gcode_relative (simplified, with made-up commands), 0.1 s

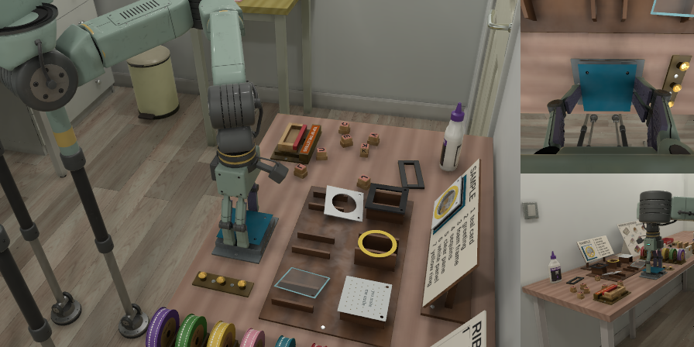R 608 -25 727, 0 0 -100, 0 -100 0, 83. Base. Camera 906 -689 1391, -29 74 -61, 95 31 -7

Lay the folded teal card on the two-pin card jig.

G91 G1 X0.0 Y0.1 Z-1.4 A0.0 B0.0 C0.0 S82.0
